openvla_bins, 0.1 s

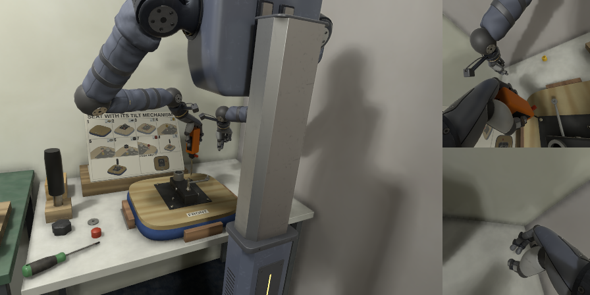R -7 -2 1399, -8 95 31, 13 -30 94, 16, tips 15 31 124, 24 63 125, 6 62 125, -10 40 66, -21 40 59. L -117 -20 1146, -6 95 31, -62 21 -75, 36, tips 16 -21 124, 21 -72 125, 5 -71 125, -12 -68 121, -28 -68 109. Base. Camera 589, 8 -95 -31

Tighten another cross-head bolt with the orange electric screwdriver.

128 128 128 128 128 128 43 128 128 128 128 128 128 128 128 128 128 128 128 128 128 128 127 130 129 127 128 128 55 128 128 128 128 128 128 128 128 128 128 128 128 128 128 128 128 128 128
